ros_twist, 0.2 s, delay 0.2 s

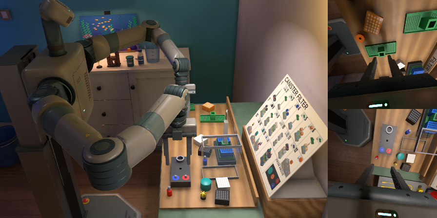R 505 -279 990, 0 -1 -100, 100 1 0, 63. L 534 159 885, -1 -41 -91, 100 -1 0, 41. Base. Camera 513 -1119 1720, -5 85 -52, 100 2 -5

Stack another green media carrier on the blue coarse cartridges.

right_twist: {linear: {x: 0.000, y: 0.000, z: 0.000}, angular: {x: 0.00, y: 0.00, z: 0.00}}
right_gripper: {position: 0.063}
left_twist: {linear: {x: 0.000, y: 0.004, z: -0.088}, angular: {x: 0.00, y: 0.00, z: 0.00}}
left_gripper: {position: 0.041}
cmd_vel: {linear: {x: 0.000, y: 0.000}, angular: {z: 0.00}}
